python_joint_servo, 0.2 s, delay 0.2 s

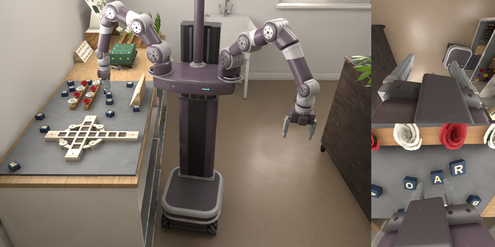R joints 104 35 24 101 1 21 -35, -28 -545 78, 1 1 -100, -94 -34 -2, 50. L joints 43 45 1 91 0 43 -43, 397 502 161, 0 0 -100, 0 -100 0, 94. Torso joints 820. Base. Camera 1552 224 932, -82 -15 -55, -18 98 0
right.servo_j([1.819, 0.613, 0.418, 1.762, 0.025, 0.365, -0.617])
right.gripper.move(0.050)
left.servo_j([0.750, 0.791, 0.017, 1.585, 0.001, 0.750, -0.751])
left.gripper.move(0.094)
torso.move(0.820)
base.move(0.000, 0.000, 0.000)

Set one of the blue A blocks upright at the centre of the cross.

right.servo_j([1.825, 0.638, 0.426, 1.745, 0.007, 0.342, -0.599])
left.servo_j([0.750, 0.791, 0.017, 1.586, 0.000, 0.749, -0.750])
